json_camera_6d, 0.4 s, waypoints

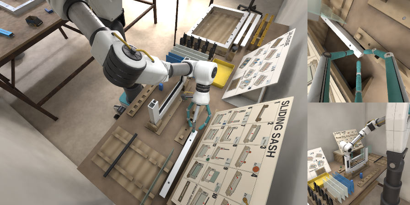R 209 128 748, -4 90 44, 46 -37 81, 39, tips 0 -26 199, 23 13 199, -22 13 199. Base. Camera 1590, -7 -50 -86
{"arm": {"position": [0.209, 0.128, 0.748], "rotation": [-0.885, -0.235, 0.402, 0.464, -0.368, 0.806], "gripper": 0.039, "thumb": [0.000, -0.026, 0.199], "index": [0.023, 0.013, 0.199], "middle": [-0.022, 0.013, 0.199]}, "base": [0.000, 0.000, 0.000]}

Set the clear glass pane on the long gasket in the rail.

{"arm": {"position": [0.188, 0.101, 0.726], "rotation": [-0.884, -0.238, 0.402, 0.465, -0.368, 0.806], "gripper": 0.039, "thumb": [0.000, -0.026, 0.200], "index": [0.022, 0.012, 0.199], "middle": [-0.022, 0.013, 0.200]}, "base": [0.000, 0.000, 0.000]}
